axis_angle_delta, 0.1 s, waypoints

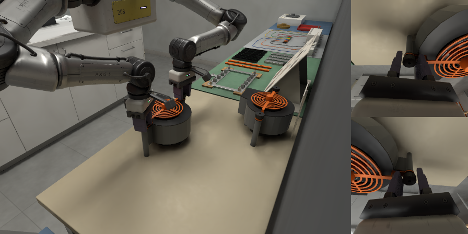R 311 -257 133, 0 0 -100, 29 -96 0, 34. L 315 -21 135, 0 0 -100, -21 -98 0, 34. Base. Camera 711 -693 535, -45 71 -54, 85 53 -1

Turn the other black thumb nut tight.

right position: 0.0 0.0 0.1; rotation: 0.03 0.00 -1.00 0.3
left position: 0.0 0.0 0.0; rotation: -0.11 0.02 -0.99 0.4
base: 0.0 0.0 0.0
